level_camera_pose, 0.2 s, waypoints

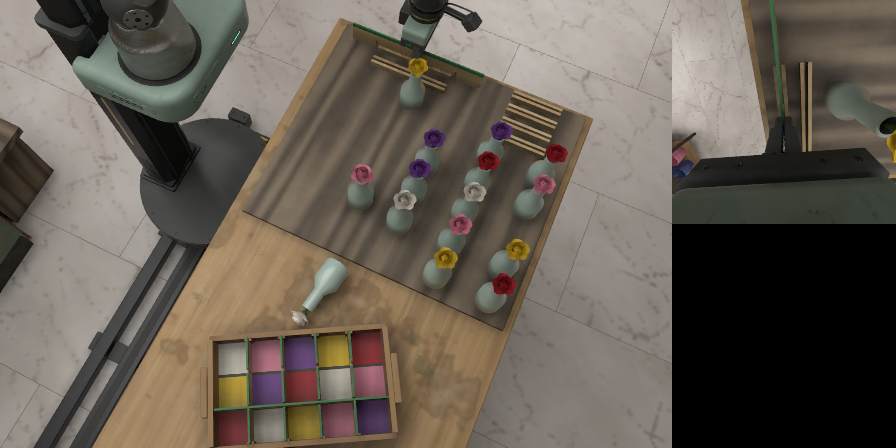R 160 1035 729, 0 100 0, -43 0 -90, 2. Base. Camera 1946, 0 94 33, 100 0 0
R540759432500600500457500410002 B500500500

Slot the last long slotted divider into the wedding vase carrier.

R540752432500600500457500410000
